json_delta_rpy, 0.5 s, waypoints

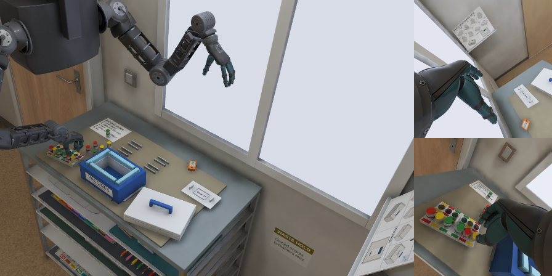R 84 -47 89, -4 2 -100, -22 98 3, 27, tips 15 26 124, 24 68 126, 6 68 125, -10 41 61. L 547 342 525, 0 0 -100, -100 0 0, 96, tips 15 12 123, 21 -106 124, 4 -106 125, -13 -107 122. Base. Camera 1332 -798 1270, -45 66 -60, 77 63 11

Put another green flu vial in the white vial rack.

{"right": {"position": {"x": -45.6, "y": 193.8, "z": -4.1}, "rotation": {"roll": -0.9, "pitch": -1.5, "yaw": -15.4}, "grip": 0.29, "thumb": {"thumb_x": 0.1, "thumb_y": -0.7, "thumb_z": 0.0}, "index": {"index_x": 0.0, "index_y": 0.4, "index_z": 0.0}, "middle": {"middle_x": 0.0, "middle_y": 0.0, "middle_z": 0.1}, "ring": {"ring_x": 0.0, "ring_y": -1.2, "ring_z": 4.3}}, "left": {"position": {"x": -0.4, "y": 0.7, "z": 0.0}}, "base": {"forward": 0.1, "left": -0.1, "turn_left": 0.0}}
